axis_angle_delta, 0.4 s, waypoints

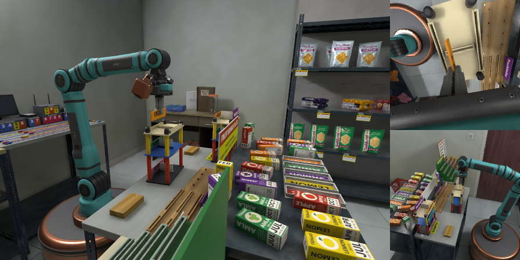R 436 247 312, 1 -1 -100, 77 63 0, 2. Base. Camera 1304 -169 458, -79 56 -24, 57 82 1

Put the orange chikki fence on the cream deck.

position: -4.5 0.5 -3.0; rotation: 0.27 0.95 0.18 0.4; gripper: 0.0
base: 0.0 0.0 0.0
